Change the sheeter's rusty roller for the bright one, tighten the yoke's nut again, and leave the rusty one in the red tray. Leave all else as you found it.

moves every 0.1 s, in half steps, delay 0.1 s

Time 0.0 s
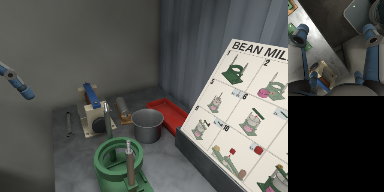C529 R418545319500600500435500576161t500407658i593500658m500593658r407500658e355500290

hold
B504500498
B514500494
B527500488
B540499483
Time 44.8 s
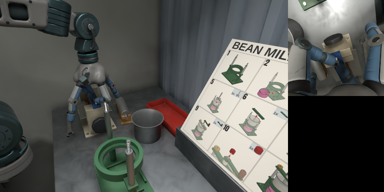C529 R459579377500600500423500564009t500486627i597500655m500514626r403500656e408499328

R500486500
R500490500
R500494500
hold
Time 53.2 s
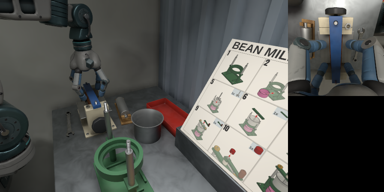C529 R450575395500600500405500532069t500456657i544500658m500544658r456500657e410499336

R500514500t500504499i494500499m500494499r506500499
R500510500t500511497i483500495m500483495r517500495
Rt500500501i501500500m500501500r500500501
Rt500497501i505500501
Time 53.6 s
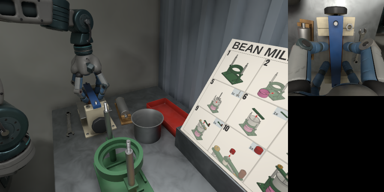C529 R450578395500600500405500532051t500464656i534500656m500534656r465500656e410499336

Ri509500502m500509502r492500502
Rt500504500i503500501m500502501r499500500
Rt500504500i501500501m500501500r501500500
Rt500504500i501500500r501500500
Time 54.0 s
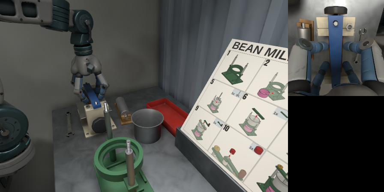C529 R450578395500600500405500532057t500463657i539500657m500539657r462500657e410499336

Rt500505500
Rr499500500
Rt500499500r501500500
Rt500505498i488500497m500488497r512500497
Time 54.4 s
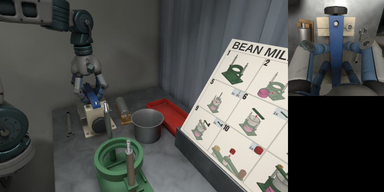C529 R450578395500600500405500532051t500469657i539500657m500539657r462500657e410499336

Rt500513494i477500492m500477492r524500491
Rt500520491i469500487m500470487r530500486
Rt500517492i477500490m500476489r523500489
hold
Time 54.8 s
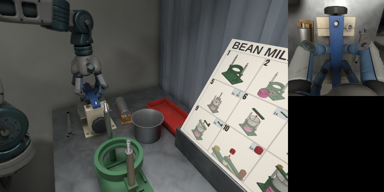C529 R450578395500600500405500532039t500472655i530500655m500530655r472500655e410499336

Rt500515493
Rr521500490
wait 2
R500488500
R500476500
R500466500
R500462500
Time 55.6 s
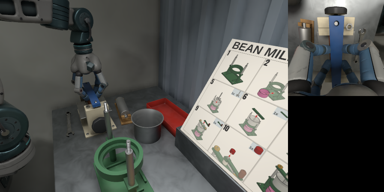C529 R450576395500600500405500532039t500472655i530500655m500530655r472500655e410499336

R500454498
R499448492
R495458465
R492476432500500500500
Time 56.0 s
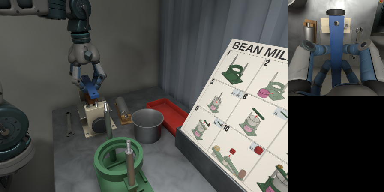C529 R450567394500600500405500532039t500472655i530500655m500530655r472500655e409499335

R490496407
R489510397
R490518395
R490518393
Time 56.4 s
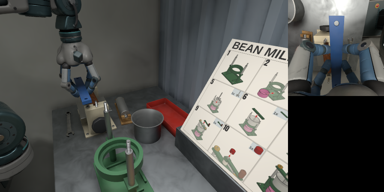C529 R448565377500600500405500532039t500472655i530500655m500530655r472500655e402500321

R490518393
R490518395
R489526399
R491538403
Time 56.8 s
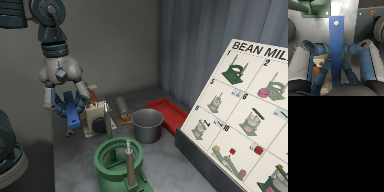C529 R446569354500600500405500532039t500472655i530500655m500530655r472500655e392503306

R493558416
R494574432
R495586457
R497590477e525484482
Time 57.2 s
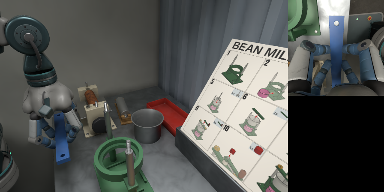C529 R444581336500600500405500532039t500472655i530500655m500530655r472500655e384506299

R500580490e551472473
R499566496e553474482
R498548502e539482494
R499530504e526490500
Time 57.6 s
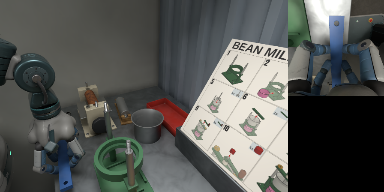C529 R444599332499600500405500532039t500472655i530500655m500530655r472500655e392501295

R502514502
hold
hold
R500500500t500511496i483499493m500482492r516499493
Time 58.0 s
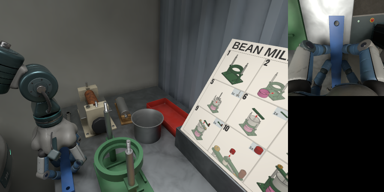C529 R444603333500600500405500532039t500472655i530500655m500530655r472500655e395500296

Rt500504499i494500498m500494498r505500498
Rt500499500i501500500m500501500r499500500
Rt500497500i503500500m500503500r497500500
Ri503500500m500503500r497500500
hold
Rt500499500
hold
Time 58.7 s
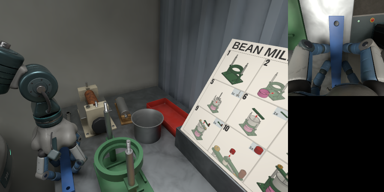C529 R444603333500600500405500532047t500468656i534500655m500534656r468500655e395500296

Ri498500500m500499500
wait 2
R500486500t500486501i512500501m500512501r487500501
R500470500t500484501i518500501m500514501r484500501e491500482
R500450500t500486501i515500501m500513501r486500501e488500474
R500432500i508500501m500508501r492500501e482502473
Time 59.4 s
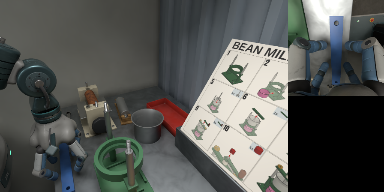C529 R444599333500600500405500532070t500455657i545500656m500544656r456500656e394500294

R500414502t500497501r496500501e477504476
R501400508
R502400529t500499500
R504408551
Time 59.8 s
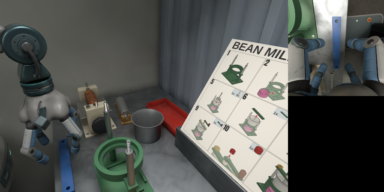C529 R444580334501600500405501532080t500450658i550500657m500549657r451500657e390501288

R506432578r499500500
R507458598
R507480610
R509494615
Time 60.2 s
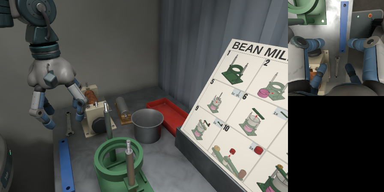C529 R445567351500600500405500532080t500450657i550500657m500549657r451500657e397500295

R509500615
R507502612
R507500612
R508500608
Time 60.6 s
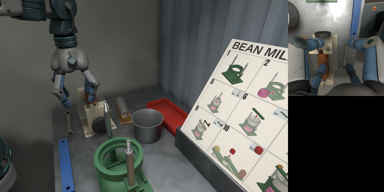C529 R447567375500600499405500532080t500450657i550500657m500549657r450500657e408499312

R507500596
R506502582
R503506557
R502510537
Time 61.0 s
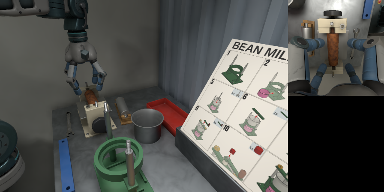C529 R448567395500600499405500532080t500450657i550500657m500549657r450500657e415500330

R502508516
hold
R500500500
hold
hold
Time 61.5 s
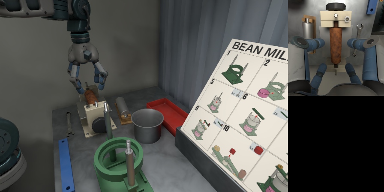C529 R448568398500600500405500532080t500450657i550500657m500549657r450500657e416500334

R500512500t500502500i497500500m500497500r503500500
R500524498t500510498i486500497m500486497r514500497
R500540500t500503499i495500499m500495499r505500499
R498550500t500511498i484500497m500484497r516500497
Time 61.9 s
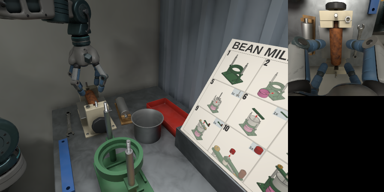C529 R448572398500600500405500532068t500456656i543500656m500542656r457500656e416501334

R498556500t500498502i504500502m500505502r496500502
R500554500
R500542500t500495501m500509502
R500528500t500498500
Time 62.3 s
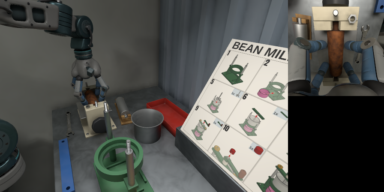C529 R448583398500600500405500532069t500456658i543500657m500543657r457500657e417501335

hold
R500504498
hold
Rt500505500i494500500m500495500r505500500
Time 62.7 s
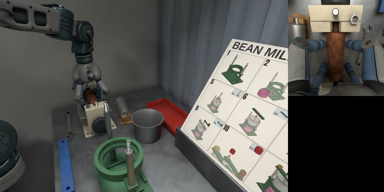C529 R448586398500600500405500532072t500455657i545500658m500545658r455500658e418501336

hold
Rt500505500m500495500r505500500
Rt500505500i494500500m500495500r505500500
Rt500505500i494500500m500495500r505500500
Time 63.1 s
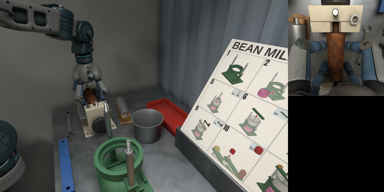C529 R448586398500600500405500532062t500460658i540500658m500541658r459500658e417501336

Rt500499500i499500500m500495500r501500500
Rt500505499i492500498m500493498r508500498
Rt500514495i479500492m500480493r521500492
Rt500523491i467500485m500469486r533500485
Rt500524490i465500483m500466484r535500483
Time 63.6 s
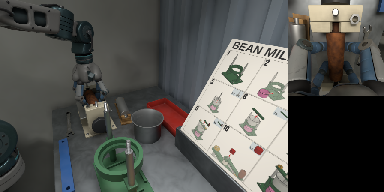C529 R448586398500600500405500532055t500463657i536500657m500537657r463500657e418501336

Rm500467484r534500484
Rt500522491
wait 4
R500494502
hold
hold
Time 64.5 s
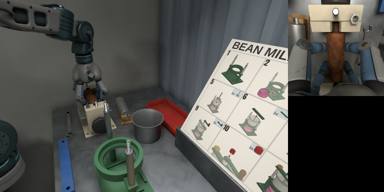C529 R448586398500600500405500532053t500464657i536500657m500536657r464500657e418501336

hold
R500484498
R500468498
R498456500
R500448500
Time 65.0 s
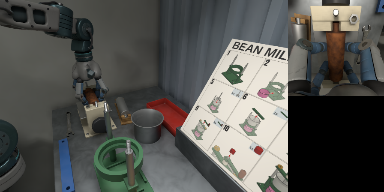C529 R448583398500600500405500532053t500464657i536500657m500536657r464500657e417501335

R508440499
R518438499500504500500
R537456498500520500500
R553480496500540498500
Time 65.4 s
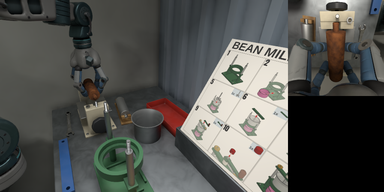C529 R450571398500600500406500533053t500464657i536500657m500536657r464500657e416501334

R561496495502558498500
R559502495503568496500
R559504495503574496500
R559504497505574497500
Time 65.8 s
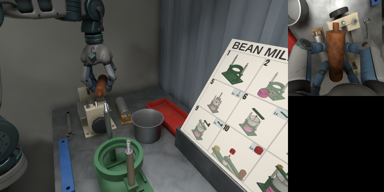C529 R462569397501600501425500566053t500464656i536500657m500536657r464500657e420502337

R559504497505574497500
R559504495505574497500
R559504495507574497500
R559504495507574497500e527512508
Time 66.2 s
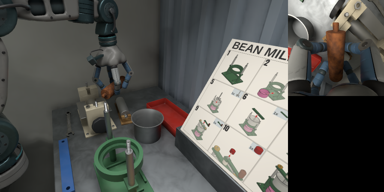C529 R475571396504600502471499596053t500464656i536500657m500536657r464500657e425503341

R559502495507574497500e529514509
R559504495509574497500e527514510
R559504497509574497500
R559504497508574499500i466499483r533499484
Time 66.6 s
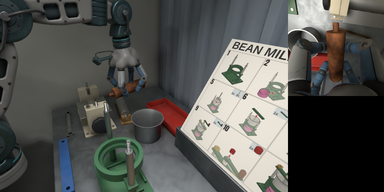C529 R488572395507600504525494597053t500464656i536500657m500536657r464500657e431506343

R559502495510574500500i466499483r533499484
R560504493510574500500i466499484r533499485
R559504495510574500500i466499484r533499485
R559504497512574500500i466499484r533499485
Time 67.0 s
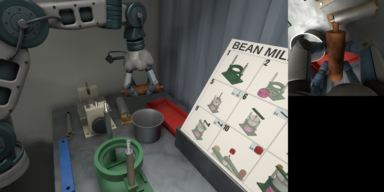C529 R501574394510599506572489568053t500464656i536500657m500536657r464500657e437509346

R559504495512574500500i466499484r533499485
R560502493512574500500i466499484r533499485
R559504495512574500500i466499484r533499485
R557508497512570502500t500521492i466499484r533499485
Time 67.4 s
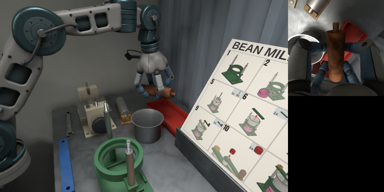C529 R514575393513599508597486519053t500464656i535500657m500536657r464500657e445514349

R557518495510558502500i466499484r533499485
R555530496508540501500i466499483r533499484
R545548497504520501500i466499483r533499484
R533558497i466498484r533498485
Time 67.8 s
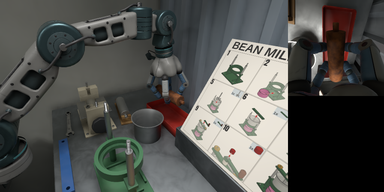C529 R526579393515599508596488476053t500464657i535500657m500536657r464500657e454522352

R518554499i466498484r533498485
R506540499500500498500i466498484r533498485
R500518498i466498483r533498485
R498504500i466498483r533498485
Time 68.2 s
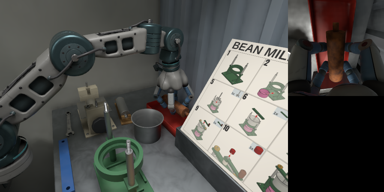C529 R531591392515599508596488473053t500464657i535500657m500536657r464500657e457527353

Ri466498483r533498485
Ri466498483r533498485
Ri466498483r533498485
Ri466498483r533498485
Ri466498483r533498485
Ri466498483r533498485
R498498500i466498483r533498485
Ri466498483r533498485
Ri466498483r533498485
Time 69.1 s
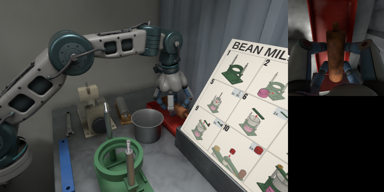C529 R531592392515598509596487473053t500464657i535500657m500536657r464500657e457527353

Ri466498483r533498485
Ri466498483r533498485
R500502498i466498483r533498485e505508495
R500512498i466498483r533498485e505508493
R500524498i466498483r533498485
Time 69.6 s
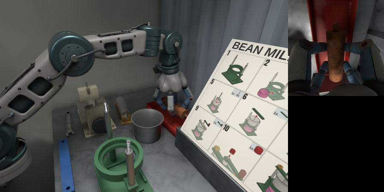C529 R531593392515598508596487473053t500464657i535500657m500536657r464500657e457527352

R498534500i466498483r533498485
R500536500i466498483r533498485
R500528500i466498483r533498485
R498518500i466498483r533498485
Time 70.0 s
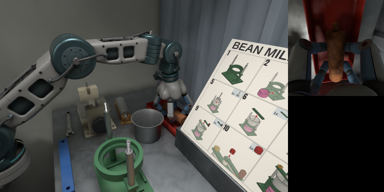C529 R531600392515598508596488473053t500464657i535500657m500536657r464500657e458529352

R498512500i466498483r533498485
R500508498i466498483r533498485
Ri466498483r533498485
Ri466498483r533497485
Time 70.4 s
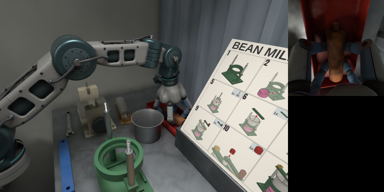C529 R531603392515598508596488473053t500464657i535500657m500536657r464500657e458529352

Ri466497483r533497485
Ri466497483r533497485
R498500500t500516494i474498489m500475489r525498490
Rt500506498i491499497m500491497r509499497
Rt500499500i501500500m500501500r499500500
R500500500t500497500i503500500m500503500r497500500
Rt500495500i504500500m500504500r495500500
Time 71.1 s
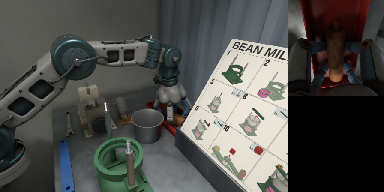C529 R531603392515598508596487474057t500462657i538500657m500538657r462500657e458529352

Rm500503500
hold
Rt500498500i501500500r498500500
Rr498500500
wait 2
R500488500t500491501i508500500m500508500r491500501
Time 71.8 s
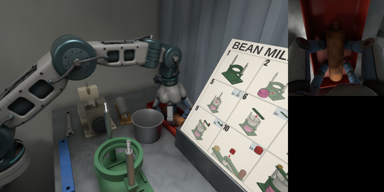C529 R531603392515598509596488473065t500458656i541500657m500541657r458500657e458529352

R500472500t500489501r489500501
R500452500t500492501i507500500r493500501
R496440501t500499500r498500500
R485426506t500502500r501500500
